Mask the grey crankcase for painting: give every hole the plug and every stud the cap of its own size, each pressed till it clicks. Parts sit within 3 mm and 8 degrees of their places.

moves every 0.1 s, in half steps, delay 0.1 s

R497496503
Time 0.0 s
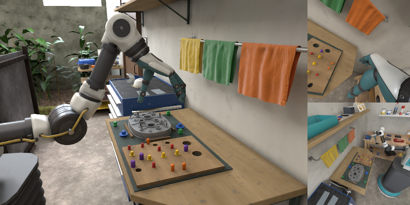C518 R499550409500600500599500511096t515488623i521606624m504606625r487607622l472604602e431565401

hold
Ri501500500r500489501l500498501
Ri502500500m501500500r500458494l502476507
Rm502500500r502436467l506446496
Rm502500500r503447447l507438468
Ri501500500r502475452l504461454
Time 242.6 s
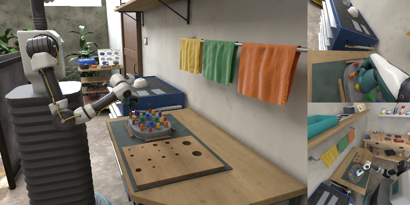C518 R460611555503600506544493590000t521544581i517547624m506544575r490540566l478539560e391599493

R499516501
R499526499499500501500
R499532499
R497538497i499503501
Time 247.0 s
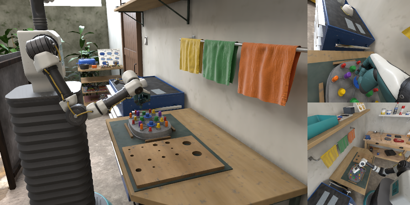C518 R476607558503600506544493590000t521544580i517550625m506544575r490540566l478539560e404595499

R585500497
R582504500
R571508500
R555508498
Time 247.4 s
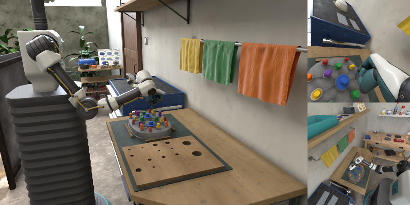C518 R494608557503600506544493590000t521544580i517548624m506544575r490540566l478539560e416588502

R538506498
R525504500
R513506501
R504512501
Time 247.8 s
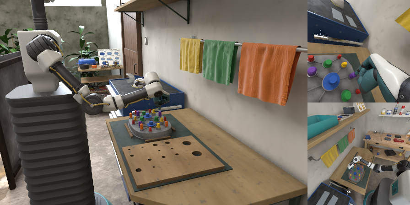C518 R502610556503600506544493590000t521544580i517548624m506544575r490540566l478539560e423583504

R499514501
R496514501
R496518501i499503501
R496526499
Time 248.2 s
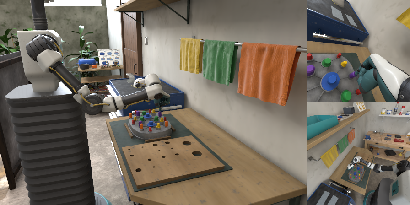C518 R503612557504600507544492590000t521544580i517547624m506544575r490540566l478539560e423584504

R494534497i499503501
R496540496
R494542497
hold
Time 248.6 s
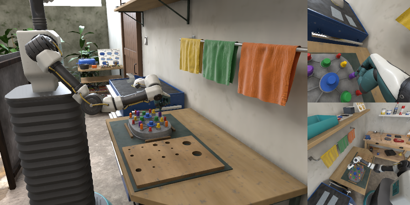C518 R503612557505600508543490590000t521544580i518545623m506544575r490540566l478539560e423584504

Ri499505502
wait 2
R491528494
R491514494i499506502
R493500496
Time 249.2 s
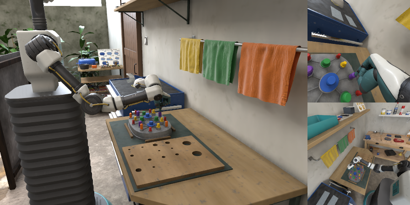C518 R503612557505600508544491590000t521544580i518545623m506544575r490540566l478539560e423584504

R496488499i499504501
R497482494i499504501
R499478487i500499500
R503480469
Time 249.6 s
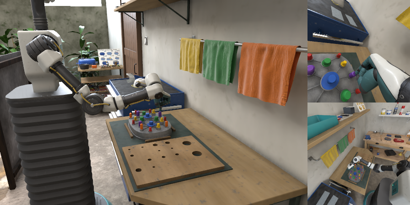C518 R503611556503600506544493590000t521544580i517550625m506544575r490540566l478539560e423583504

R510482448
R515488425
R518494411
R518500408
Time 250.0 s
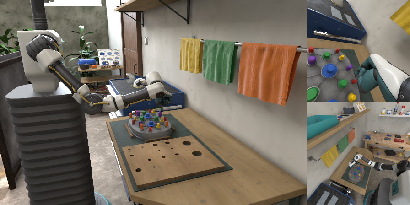C518 R505608546503600506544493590000t521544580i517548625m506544575r490540566l478539560e424581496

R515504417
R513508431
R510508448
R506506463
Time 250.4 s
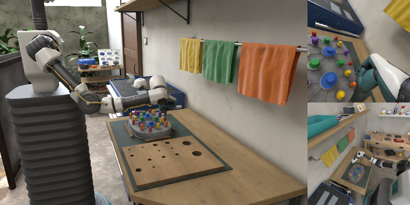C518 R509609528503600507544493590000t521544580i517548625m506544575r490540566l478539560e425577486

R503504477
R500508492
R499514499
R496516501
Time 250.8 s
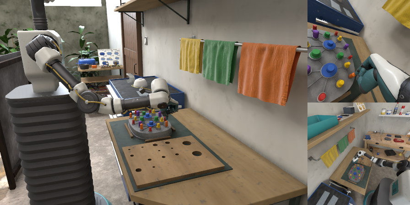C518 R510611522503600506544493590000t521544580i517548625m506544575r490540566l478539560e426576484

R496514501
R496522501i500499500
R496530499i500499500
R496536496i500501500
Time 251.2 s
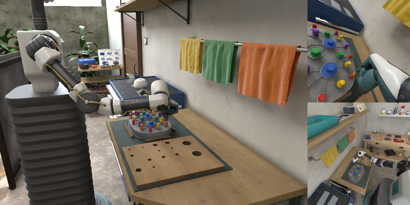C518 R511613523504600507544491590000t521544580i518546624m506544575r490540566l478539560e426576484

R494540497i500503501
R493542496i499504501
Ri499505502
hold
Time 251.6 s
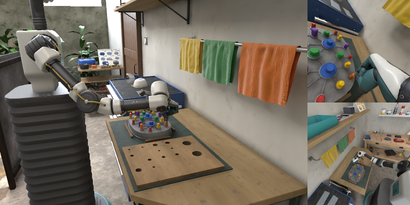C518 R511613523505600508543490590000t521544580i518544623m506544575r490540566l478539560e426576485

hold
R493528496
R494514497i499506502
R496500499i499506502
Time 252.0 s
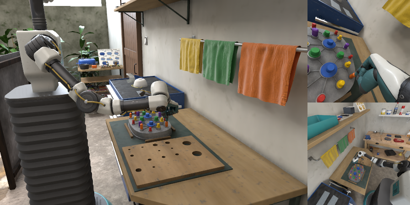C518 R511613522505600508544491590000t521544580i517546624m506544575r490540566l478539560e426576484

R494488500
R490482501
R483478500i500499500
R465478493i500497499
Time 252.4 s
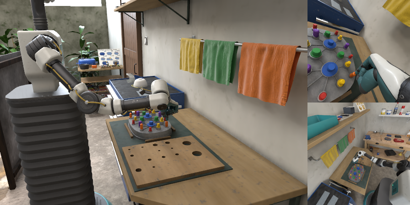C518 R510611522503600507544493590000t521544580i517551626m506544575r490540566l478539560e425576483

R445478487
R425484482
R415490478i500499500
R414496476
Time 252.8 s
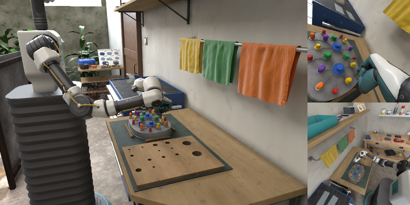C518 R500608519504600506544493590000t521544580i517549625m506544575r490540566l478539560e417579475

R419502479
R431506485
R445506490
R462504493
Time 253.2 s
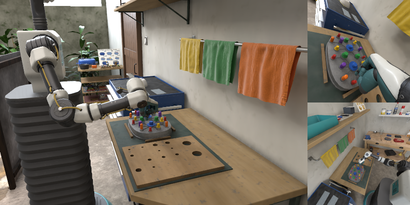C518 R484608514504600506544493590000t521544580i517547624m506544575r490540566l478539560e404579462

R477506494
R490510499
R497514500
R499516501
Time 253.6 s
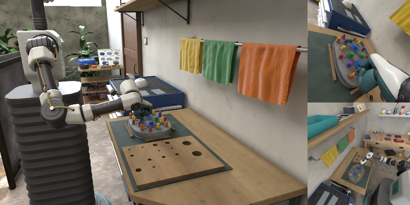C518 R478610513504600506544493590000t521544580i517547624m506544575r490540566l478539560e399578457

R499516501
R497520500
R499528499
R499534499
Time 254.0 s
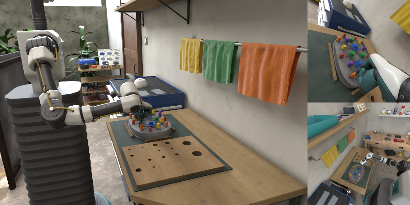C518 R478612513504600507544492590000t521544580i518545624m506544575r490540566l478539560e398579458

R497540497
Ri499503501
R497540494i499507502
hold
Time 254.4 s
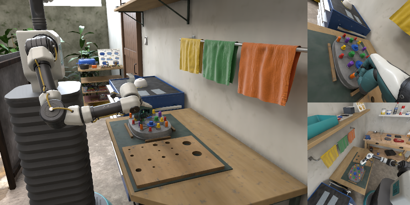C518 R478612514505600508543491590000t521544580i518543623m506544575r490540566l478539560e398579458

Ri499509503
R497536494i498510503
R497526497i498511503
R497512497
R499498499
R499486501
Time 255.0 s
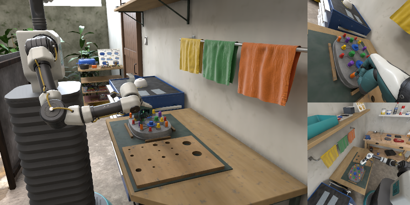C518 R478612513504600507544492590000t521544580i518546624m506544575r490540566l478539560e399579458

R499480507i499508502
R497480514i500501500
R493484530i500499500
R492490542i500499500
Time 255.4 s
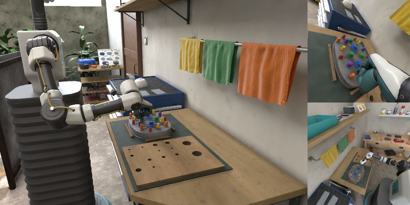C518 R478609514503600506544493590000t521544580i517548625m506544575r490540566l478539560e399579458

R492498545
R493506541
R494508531
R496508518i500499500
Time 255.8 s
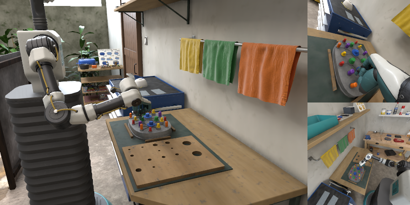C518 R476610523503600506544493590000t521544580i517549625m506544575r490540566l478539560e400583464

R497510508
R497514503
R499516501
R499516501
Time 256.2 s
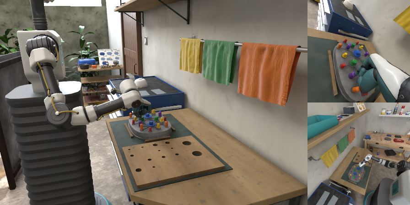C518 R476612524503600506544493590000t521544580i517547624m506544575r490540566l478539560e399584466

R497522500
R499530499
R497536497
R496540496
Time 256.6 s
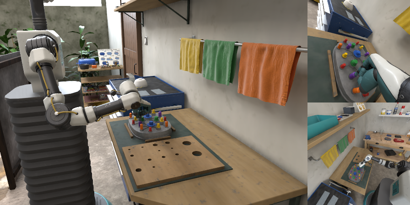C518 R476613525505600508544491590000t521544580i518544623m506544575r490540566l478539560e399585466

R494540494i499506502
Ri499508503
hold
Ri498509503
R494538494i498510503
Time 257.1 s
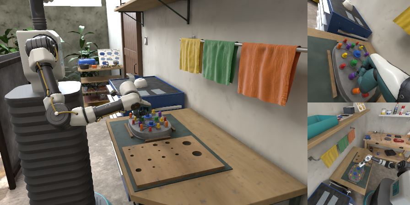C518 R476613525505600508543490590000t521544580i518543623m506544575r490540566l478539560e399585466

R496526496
R496512496i499508503
R497498500i499509503
R499486501i499509503
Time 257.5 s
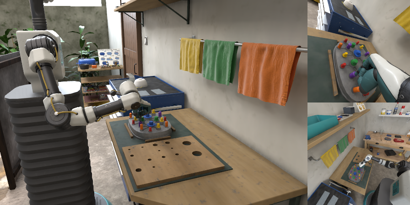C518 R476613524504600507544492590000t521544580i517547624m506544575r490540566l478539560e399585466

R499478501i499508502
R499470501i500499500
R494460494i500496499
R493450484i500496499
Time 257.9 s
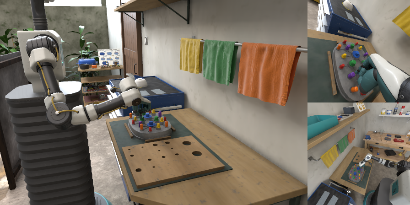C518 R476609524503600506544493590000t521544580i517552626m506544575r490540566l478539560e400583465

R490438465i500497499
R489432449
R486432443
R487438448
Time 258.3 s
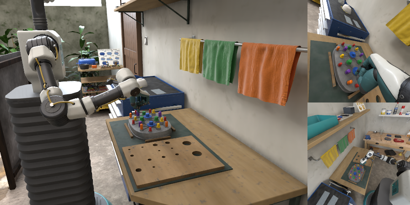C518 R474595514504600506544493590000t521544580i517548625m506544575r490540566l478539560e401570450

R487448456
R490460465
R493476476
R497488486
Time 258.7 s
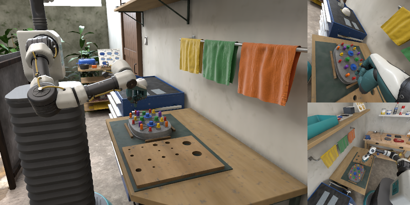C518 R472587506503600506544493590000t521544580i517548625m506544575r490540566l478539560e399558441

R499496496
hold
R500498503
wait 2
Rt500500508i499508503m500500504
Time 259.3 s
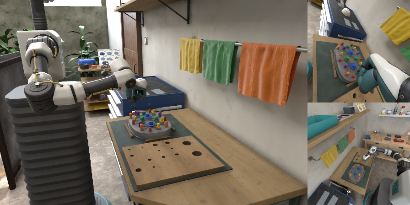C518 R472586505503600506544493590000t521544580i517548625m506544575r490540566l478539560e398554439

Rt498491529i499527505m499505522r500498513l501498505
Rt496467543i502545502m498527543r499509538l500501526
Rt495449534i502542499m499552545r497545554l497525546
Rt496454516i504533495m500552528r498564542l493555541
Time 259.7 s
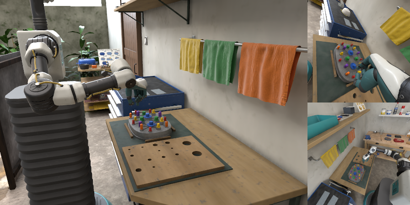C518 R472586505503600506544493590025t518528617i517581629m505555608r489541592l479536576e398554439

Rt498470501i503517496m499537509r499557517l494560519
Rm500519500r500526500l497543497
Rr500511498l501517494
Rl500508496
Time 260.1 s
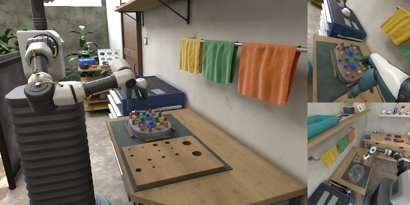C518 R472586505503600506544493590096t515489623i521606624m504604626r488602622l472599605e398554439

Rl500505497
hold
hold
hold
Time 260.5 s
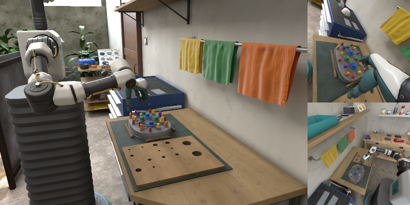C518 R472586505503600506544493590096t515488623i521606624m504606625r487607622l472602603e398554439

hold
hold
hold
hold
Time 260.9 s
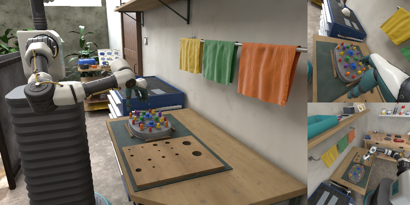C518 R472586505503600506544493590096t515488623i521606624m504606625r487607622l472602604e398554439

done
